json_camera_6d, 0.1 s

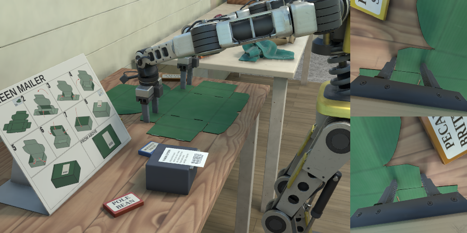R 46 -134 1785, -5 95 31, 38 -27 88, 61. L -83 -7 1497, 4 87 49, 38 -46 80, 61. Base. Camera 612, 0 -92 -40
{"right": {"position": [0.046, -0.134, 1.785], "rotation": [-0.924, -0.162, 0.347, 0.380, -0.271, 0.885], "gripper": 0.061}, "left": {"position": [-0.083, -0.007, 1.497], "rotation": [-0.925, -0.154, 0.346, 0.377, -0.462, 0.803], "gripper": 0.061}, "base": [0.000, 0.000, 0.000]}

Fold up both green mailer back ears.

{"right": {"position": [0.043, -0.146, 1.772], "rotation": [-0.925, -0.162, 0.343, 0.375, -0.255, 0.891], "gripper": 0.060}, "left": {"position": [-0.079, -0.025, 1.498], "rotation": [-0.924, -0.157, 0.350, 0.381, -0.478, 0.791], "gripper": 0.060}, "base": [0.000, 0.000, 0.000]}
